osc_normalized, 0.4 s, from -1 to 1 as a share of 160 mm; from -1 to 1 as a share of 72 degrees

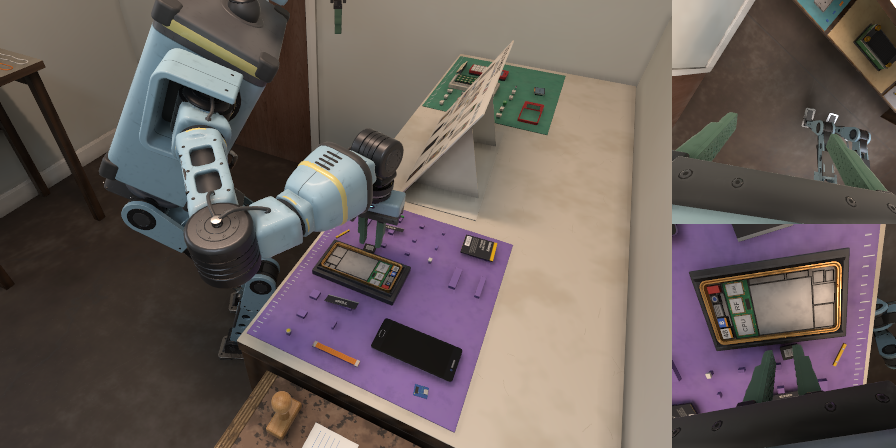R 408 -371 47, 1 -1 -100, -93 37 -1, 23. L 346 429 208, 0 0 -100, 0 -100 0, 110. Base. Camera 332 -1022 689, 0 74 -68, 100 -1 0

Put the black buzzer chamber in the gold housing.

[0.003, 0.073, -0.033, -0.001, 0.001, 0.010, 0.59, 0.000, 0.000, 0.000, 0.000, 0.000, 0.000, -1.00, 0.000, 0.000, 0.000]
